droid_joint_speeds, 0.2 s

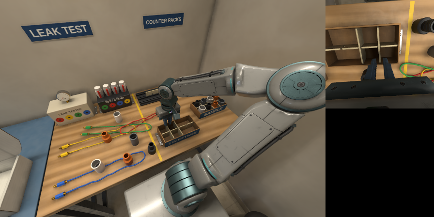R joints -81 -39 -76 137 -44 62 32, 347 -82 85, 0 0 -100, 0 100 0, 16. Torso joints 445. Base. Head -26 46. Camera -4 115 607, 63 -30 -72, -43 -90 0

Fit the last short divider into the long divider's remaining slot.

[-0.36, -0.10, -0.10, -0.45, 0.00, 0.34, -0.55, 0.86, 0.000, 0.000, 0.000, 0.00, 0.00, 0.00]
